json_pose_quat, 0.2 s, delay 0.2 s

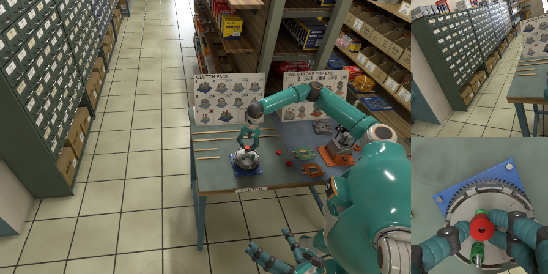R 531 -215 106, 1 -1 -100, -99 -11 -1, 15, tips 0 -16 145, 12 16 146, -12 15 146. L 361 334 337, 81 -58 -7, -56 -75 -36, 126, tips 0 75 145, 12 -74 147, -12 -74 147. Base. Camera 445 679 1011, 23 -68 -70, -93 -36 4
{"right": {"position": [0.531, -0.215, 0.106], "rotation": [0.001, -0.745, 0.667, -0.009], "gripper": 0.015, "thumb": [0.000, -0.016, 0.145], "index": [0.012, 0.016, 0.146], "middle": [-0.012, 0.015, 0.146]}, "left": {"position": [0.361, 0.334, 0.337], "rotation": [0.086, 0.645, -0.345, 0.676], "gripper": 0.126, "thumb": [0.000, 0.075, 0.145], "index": [0.012, -0.074, 0.147], "middle": [-0.012, -0.074, 0.147]}, "base": [0.000, 0.000, 0.000]}

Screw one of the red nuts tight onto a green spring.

{"right": {"position": [0.530, -0.217, 0.106], "rotation": [0.005, -0.384, 0.923, -0.009], "gripper": 0.001, "thumb": [0.000, -0.011, 0.143], "index": [0.012, 0.012, 0.145], "middle": [-0.012, 0.012, 0.145]}, "left": {"position": [0.360, 0.335, 0.337]}}
